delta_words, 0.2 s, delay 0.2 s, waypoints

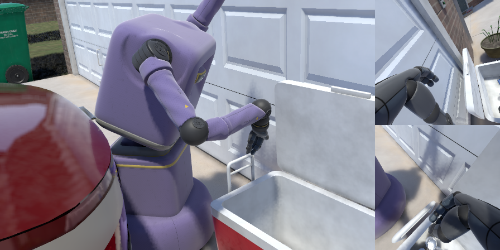R 186 643 1346, -43 89 -10, 57 36 74, 2, tips 17 27 106, 26 44 107, 7 44 107. L 273 36 1472, 0 100 0, -97 0 26, 83, tips 17 11 104, 26 -92 107, 7 -92 107. Camera 1166, -3 36 93, 100 9 0

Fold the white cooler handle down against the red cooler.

R left 1 down 7 tipaway 0 close 2t500508500i500500500m500500500 L right 0 tipaway 0
